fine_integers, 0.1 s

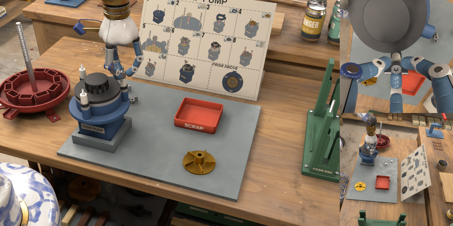R 505 -86 1010, 1 0 -100, 98 -19 1, 17, tips 0 -17 147, 14 8 147, -14 8 147. Base. Camera -247 -452 1530, 75 24 -62, 31 -95 1
50480,-8619,101049,24207,19918,124,1709,0,-1736,14717,1434,815,14656,-1374,776,14657,0,0,0

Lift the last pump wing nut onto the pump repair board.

50574,-8700,100997,23034,21255,-8,0,0,-636,14217,233,115,13956,-174,76,13958,1,-2,-2
